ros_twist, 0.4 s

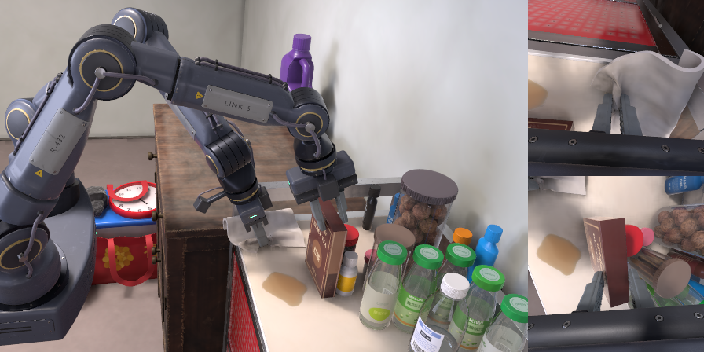R 620 -239 159, 35 -1 -94, 94 2 35, 32. L 531 -101 18, 38 2 -93, -4 100 0, 10. Camera 282 -980 716, 23 83 -51, 97 -21 9

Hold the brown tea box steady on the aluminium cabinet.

right_twist: {linear: {x: 0.001, y: -0.001, z: -0.002}, angular: {x: 0.00, y: 0.01, z: 0.00}}
right_gripper: {position: 0.029}
left_twist: {linear: {x: 0.001, y: -0.001, z: 0.000}, angular: {x: -0.02, y: 0.01, z: 0.00}}
left_gripper: {position: 0.005}
